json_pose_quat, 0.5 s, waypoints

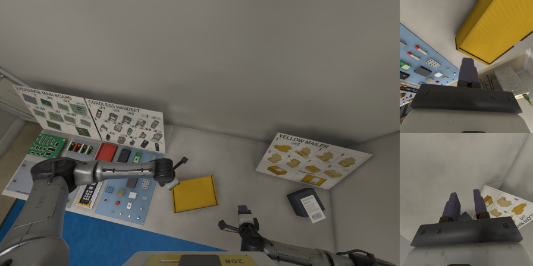R 127 -197 151, 52 -10 -85, 85 13 51, 30. L 259 136 161, -19 -3 -98, -79 -59 17, 0. Base. Head 0 69. Camera 216 0 921, 36 0 -93, 0 -100 0
{"right": {"position": [0.127, -0.197, 0.151], "rotation": [0.237, 0.644, 0.713, 0.144], "gripper": 0.030}, "left": {"position": [0.259, 0.136, 0.161], "rotation": [0.056, 0.887, -0.451, -0.078], "gripper": 0.000}, "base": [0.000, 0.000, 0.000], "head": [0.001, 1.199]}

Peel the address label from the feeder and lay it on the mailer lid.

{"right": {"position": [0.094, -0.381, 0.150], "rotation": [0.359, 0.636, 0.660, 0.176]}, "left": {"position": [0.277, 0.073, 0.184], "rotation": [0.066, 0.763, -0.641, -0.054]}, "head": [0.003, 1.197]}
